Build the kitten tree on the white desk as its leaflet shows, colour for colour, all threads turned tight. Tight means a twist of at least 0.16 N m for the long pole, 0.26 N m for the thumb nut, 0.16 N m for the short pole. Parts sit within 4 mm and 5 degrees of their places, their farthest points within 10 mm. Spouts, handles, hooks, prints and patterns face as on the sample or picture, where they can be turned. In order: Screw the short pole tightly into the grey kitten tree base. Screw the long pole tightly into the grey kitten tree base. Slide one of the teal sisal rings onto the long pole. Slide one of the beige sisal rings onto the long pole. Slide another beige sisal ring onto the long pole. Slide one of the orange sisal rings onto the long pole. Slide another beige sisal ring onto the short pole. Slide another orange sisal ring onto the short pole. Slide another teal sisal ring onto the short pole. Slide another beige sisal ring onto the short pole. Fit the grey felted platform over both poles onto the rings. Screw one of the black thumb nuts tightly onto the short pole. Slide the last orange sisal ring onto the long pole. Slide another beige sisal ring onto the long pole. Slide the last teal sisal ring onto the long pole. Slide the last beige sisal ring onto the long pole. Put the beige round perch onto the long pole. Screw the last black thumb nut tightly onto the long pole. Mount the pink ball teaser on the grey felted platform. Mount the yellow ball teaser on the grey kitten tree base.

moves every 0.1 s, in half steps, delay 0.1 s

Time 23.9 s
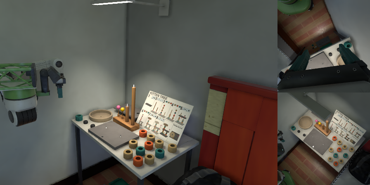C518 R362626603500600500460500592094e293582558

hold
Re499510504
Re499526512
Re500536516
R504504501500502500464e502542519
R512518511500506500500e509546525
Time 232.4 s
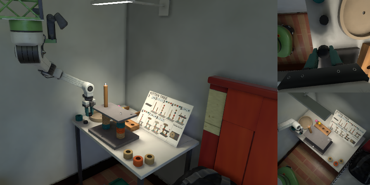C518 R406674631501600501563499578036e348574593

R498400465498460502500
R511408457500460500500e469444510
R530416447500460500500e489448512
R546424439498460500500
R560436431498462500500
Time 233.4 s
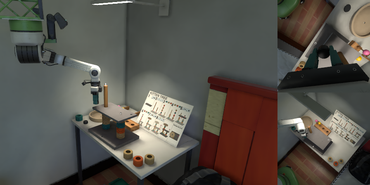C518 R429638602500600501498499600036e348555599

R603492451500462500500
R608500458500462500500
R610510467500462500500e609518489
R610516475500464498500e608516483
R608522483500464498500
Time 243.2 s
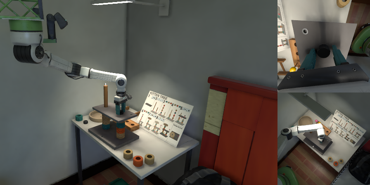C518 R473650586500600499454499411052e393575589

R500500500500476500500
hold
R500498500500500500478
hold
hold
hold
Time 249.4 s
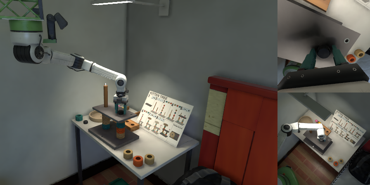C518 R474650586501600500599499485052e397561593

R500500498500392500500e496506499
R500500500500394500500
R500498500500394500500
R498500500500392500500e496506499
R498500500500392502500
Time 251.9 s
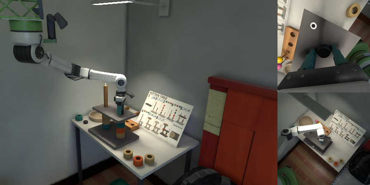C518 R473650586500600499481499402052e392576589

R500500498500500500478
hold
hold
R500498500
hold
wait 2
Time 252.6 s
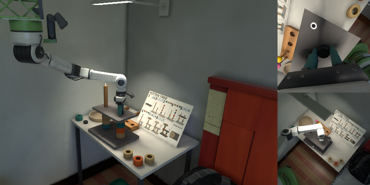C518 R474650586500600499481499402038e392576589

hold
R500498500500500500492
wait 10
R500498500500544500500e503486507
R500498500500588500500
R500498500500606500500
R498498500500606500500e505480507
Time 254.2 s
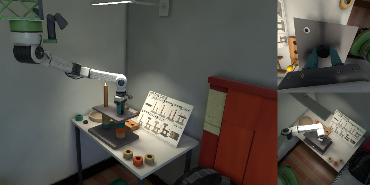C518 R474650586500600499445499417037e393575590

R498498500500608500500
R498498500500608500500
R498498498500608500500e503482505
R498498498500608500500
R498498500500608500500
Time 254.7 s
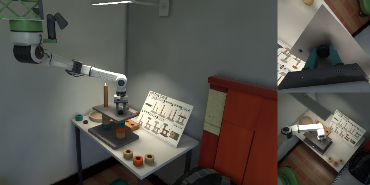C518 R474650586499600500400499509037e394569591

R498498500500606500500e501484506
R498498500500606500500
R498498500500608500500
R498498500500608500500e501486504
R498498500500608500500
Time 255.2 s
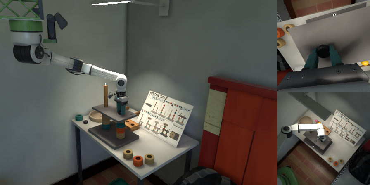C518 R474650586500600501443499582037e395567592

R498498500500608500500
R498498500500608500500e501488504
R498498500500608500500
R498498500500608500500
R498498500500608500500e502488502
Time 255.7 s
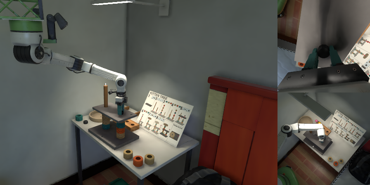C518 R474650586500600501536499593037e396564593

R498498500500606500500
R498498502500606500500
R498498502500608500500e503490503
R498498502500608500500
R498498502500608500500
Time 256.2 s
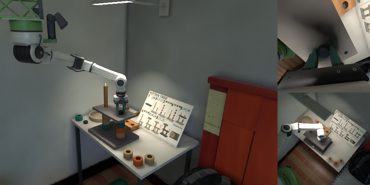C518 R474650586501600500597499523037e396562593

R498498502500608500500e506494501
R498498500500608500500
R498498500500608500500
R500498500500608500500e504492501
R500498500500606500500
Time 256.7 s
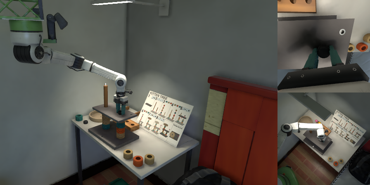C518 R474650586501600499573499432037e397561593

R500498500500600500500
R500498500500564500500
R500498500500526500500
hold
hold
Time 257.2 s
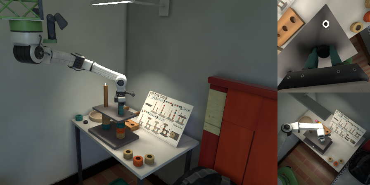C518 R474650586500600499524499403037e397560593

R500498500500500500515
hold
hold
hold
hold
hold
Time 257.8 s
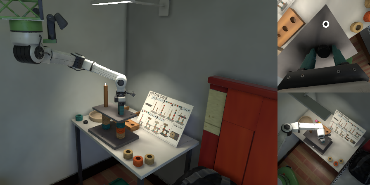C518 R474650586500600499524499403052e397560593

R498498500500492500500
R498498500500454500500e504494501
R500500500500412500500
R500500500500392500500
R500500500500388500500e498506500
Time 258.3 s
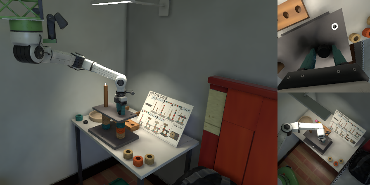C518 R474650586501600499569499428052e397560593

R500498500502386500500
R500498500502386500500
R500500500500386500500e496506499
R500500500500388500500
R500500500500388500500e502504498
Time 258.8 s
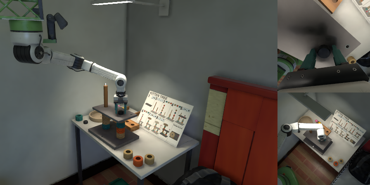C518 R474650586501600500599499512052e396561593

R498500500500386500500
R498498500500386500500
R500498498500386500500e498508498
R500498500500388500500
R500500500500388500500e500506498
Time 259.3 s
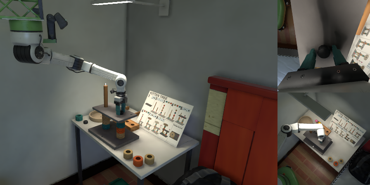C518 R474650586500600501541499591052e396564593

R500500500500386500500
R500500498500386500500
R498500500500388500500e497510497
R500498500500388500500
R500500500500386500500e497510497
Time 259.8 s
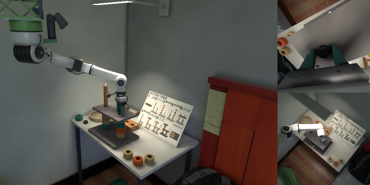C518 R473650586500600501444499583052e395566592

R498500498500386500500
R500498500500386500500e497512497
R500500500500388500500
R500500500500388500500e495512497
R498500500500386500500
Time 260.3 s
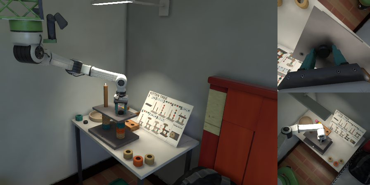C518 R473650586499600500401499485052e394570591

R500498500500386500500
R500500500500386500500e495516495
R500498500500388500500
R500498500500396500500e495514495
R500500498500432500500
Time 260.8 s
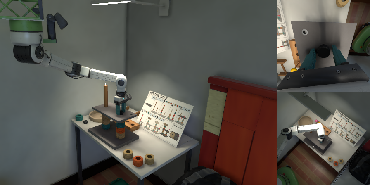C518 R473650586500600499452499412052e393574590

hold
hold
R500500500500500500478
hold
hold
hold
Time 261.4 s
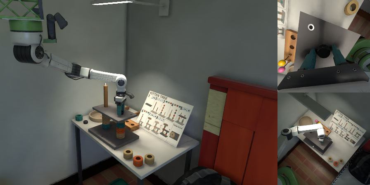C518 R474650586500600499471499404047e393575589

hold
hold
hold
R498498500502500500492
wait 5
R500498500500544500500
R498498500500588500500e505482507
